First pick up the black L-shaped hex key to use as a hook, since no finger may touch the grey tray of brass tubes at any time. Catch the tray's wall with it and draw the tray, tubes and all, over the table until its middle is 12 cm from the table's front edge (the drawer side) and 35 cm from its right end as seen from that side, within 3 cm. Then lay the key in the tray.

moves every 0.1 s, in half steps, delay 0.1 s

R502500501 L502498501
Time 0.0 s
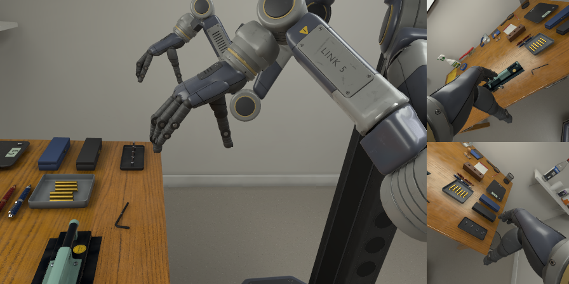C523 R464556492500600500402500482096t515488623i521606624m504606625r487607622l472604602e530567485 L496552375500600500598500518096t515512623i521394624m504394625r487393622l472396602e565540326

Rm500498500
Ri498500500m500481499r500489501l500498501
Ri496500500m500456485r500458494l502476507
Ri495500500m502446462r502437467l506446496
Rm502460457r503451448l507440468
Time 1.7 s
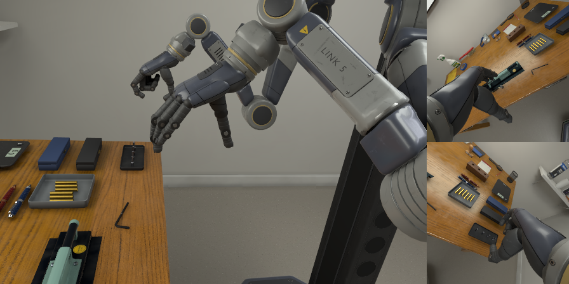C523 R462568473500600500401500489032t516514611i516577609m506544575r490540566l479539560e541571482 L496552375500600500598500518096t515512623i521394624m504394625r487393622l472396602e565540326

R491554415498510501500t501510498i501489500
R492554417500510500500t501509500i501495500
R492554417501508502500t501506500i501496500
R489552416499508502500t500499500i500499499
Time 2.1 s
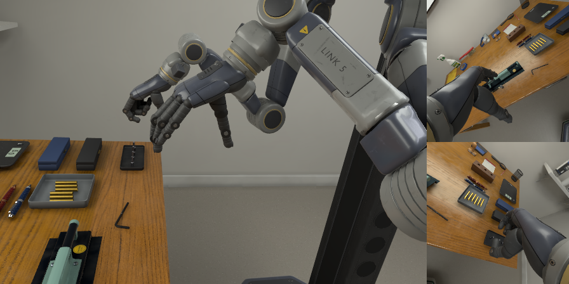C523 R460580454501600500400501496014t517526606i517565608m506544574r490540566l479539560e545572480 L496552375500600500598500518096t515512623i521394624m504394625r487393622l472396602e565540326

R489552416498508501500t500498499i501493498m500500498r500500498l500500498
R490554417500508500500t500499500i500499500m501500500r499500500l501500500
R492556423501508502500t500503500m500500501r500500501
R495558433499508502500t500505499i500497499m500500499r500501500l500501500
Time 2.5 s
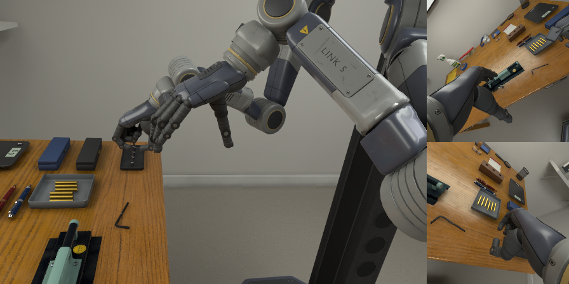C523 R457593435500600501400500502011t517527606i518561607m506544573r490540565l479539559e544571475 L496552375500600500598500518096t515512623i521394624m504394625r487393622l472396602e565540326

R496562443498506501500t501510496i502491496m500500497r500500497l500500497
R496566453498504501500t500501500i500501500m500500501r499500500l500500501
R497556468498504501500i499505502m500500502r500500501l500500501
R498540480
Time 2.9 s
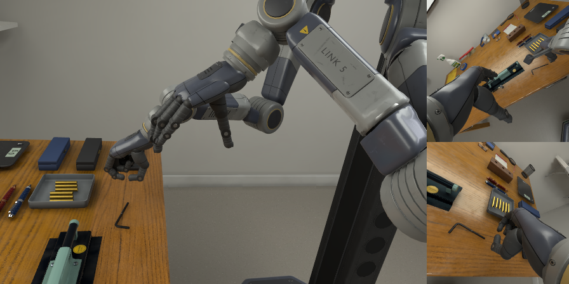C523 R455608420500600500400500507004t518533605i519560606m506543573r490540565l479539559e541569470 L496552375500600500598500518096t515512623i521394624m504394625r487393622l472396602e565540326

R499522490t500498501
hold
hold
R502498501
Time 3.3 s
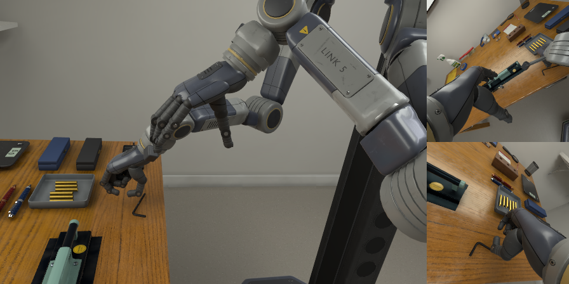C523 R455613418500600500400500507008t518531606i518563608m506544574r490540566l478539559e540568469 L496552375500600500598500518096t515512623i521394624m504394625r487393622l472396602e565540326

hold
R513500517500502500500
R531502541500506500500
R543504554500508500500
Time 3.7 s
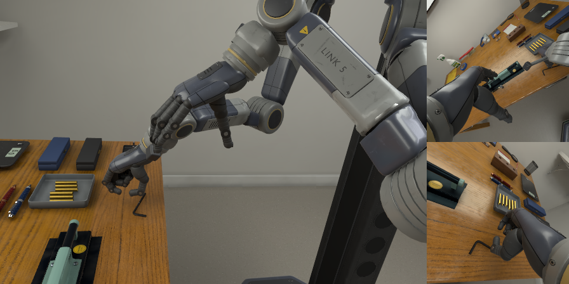C523 R457613420500600500400500508008t518530606i518563608m506544574r490540566l478539559e541569470 L496552374500600500598500518096t515512623i521394624m504394625r487393622l472396602e565540326

R543502554500508500500
R530502539500506500500
R514500519
hold
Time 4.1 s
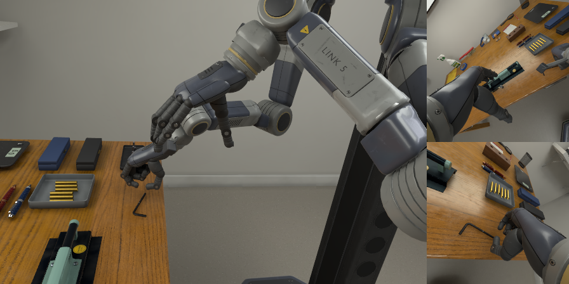C523 R464613430500600500401500514008t518530606i518563608m506544574r490540566l478539559e550573478 L496552375500600500598500518096t515512623i521394624m504394625r487393622l472396602e565540326

R500500500
hold
R502504501
R502510501
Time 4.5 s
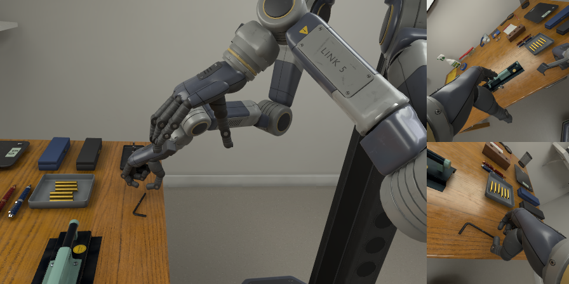C523 R464614430500600500401500514008t518530606i518563608m506544574r490540566l478539559e550573478 L496552375500600500598500518096t515512623i521394624m504394625r487393622l472396602e565540326

R501522502
R501532502
R501532502
R502524501
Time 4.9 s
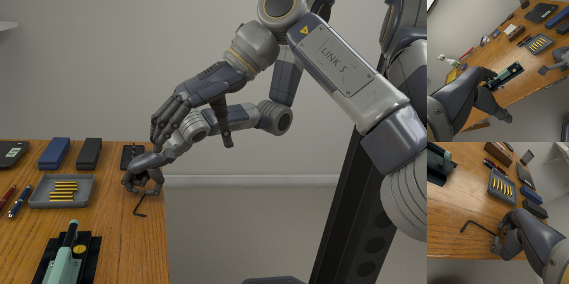C523 R464620430500600500401500514008t518530606i518563608m506544574r490540566l478539559e550573479 L496552375500600500598500518096t515512623i521394624m504394625r487393622l472396602e565540326

R502514501
hold
hold
Rt500505500i500496501
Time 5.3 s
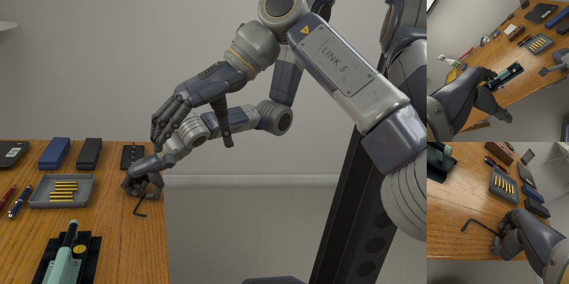C523 R464621430499600500401500514008t518530606i518563607m506544574r490540566l478539559e550573479 L496552375500600500598500518096t515512623i521394624m504394625r487393622l472396602e565540326

L501500502
Ri500496501
Ri501496500
Rt500501500i501496500
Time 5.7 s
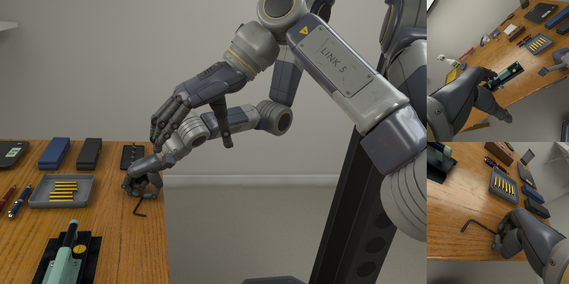C523 R464621430499600500401499514001t518535606i518559607m506544574r490540566l478539559e550573479 L496553375500600500598500518096t515512623i521394624m504394625r487393622l472396602e565540326

Rt500501500i500496500
Rt500502500i500496501
Rt500502500i500496501
Rt500503500i500496501
